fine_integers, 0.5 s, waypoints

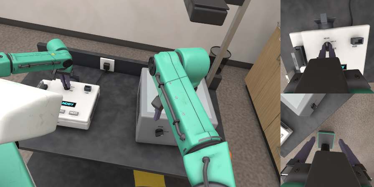R 484 11 1150, 0 0 -100, 0 -100 0, 80. L 409 572 904, 12 12 -99, 72 -69 0, 9. Camera 135 -199 1642, 52 51 -69, 78 -61 13
48433,1068,114999,31395,-11,-32,8000,40862,57200,90418,-28158,-12070,-2384,875

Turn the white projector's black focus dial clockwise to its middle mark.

48431,1072,114992,31406,-11,-16,8000,40795,57233,90357,-30028,-7287,-2525,0
